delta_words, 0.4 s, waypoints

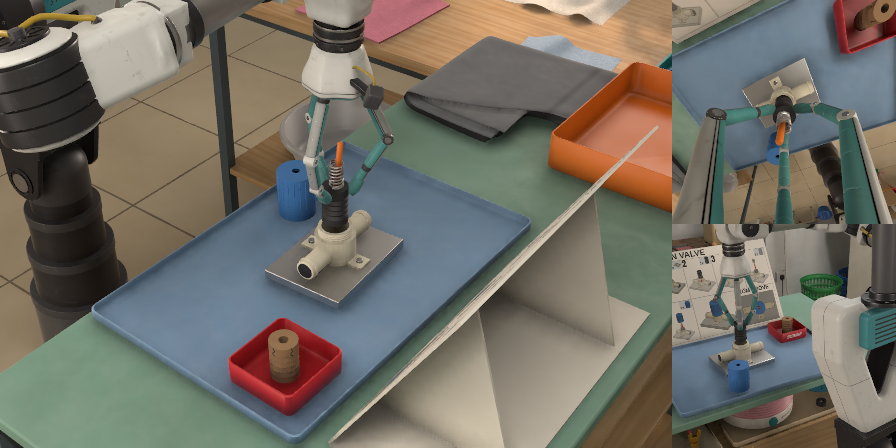R -6 713 1045, -3 100 0, -100 -3 -1, 29, tips 0 -21 198, 19 11 199, -17 10 199. Camera 843, 0 59 80, 100 1 0

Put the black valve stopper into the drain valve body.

R down 3 away 1 tipaway 0 close 15t500512497i482490493m518491494
